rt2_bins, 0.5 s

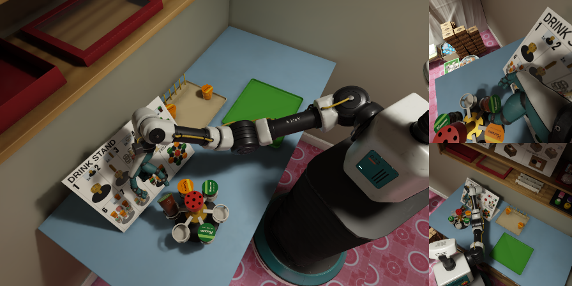R 642 -318 994, -20 63 -75, 89 -20 -41, 70, tips 15 5 124, 24 89 126, 6 90 125, -10 40 66, -22 39 60. Base. Camera 627 39 1745, -27 -46 -84, -87 50 0

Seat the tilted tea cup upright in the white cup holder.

0 125 127 108 128 128 128 65 128 128 128 128 128 128 128 128 128 128 128 128 128 128 128 128 128 128
